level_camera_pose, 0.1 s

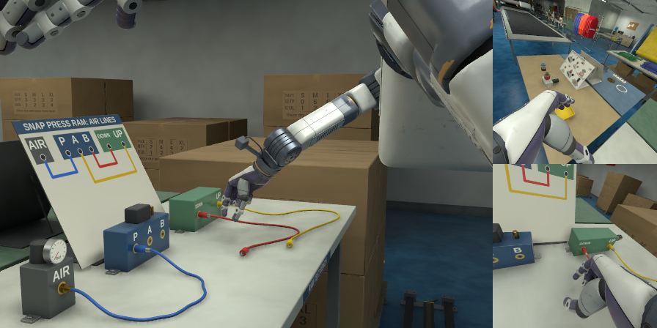R -40 305 1237, -32 93 -20, -51 1 86, 24, tips 15 20 124, 15 74 126, 7 43 74, -10 41 66, -22 39 60. L -135 -58 384, -55 68 49, 59 -9 80, 96, tips 15 12 123, 21 -106 124, 4 -106 125, -13 -107 122, -28 -104 102. Base. Camera 387, 0 14 99, 100 0 0
R490576559468593480449501586024t500500500i500500500m500500500r500500500l500500500 L466486346445568549559491580096t500500500i500500500m500500500r500500500l500500500 B500500500

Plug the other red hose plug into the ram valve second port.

R493576554472593474435502576024t499500500i500500499m500500499
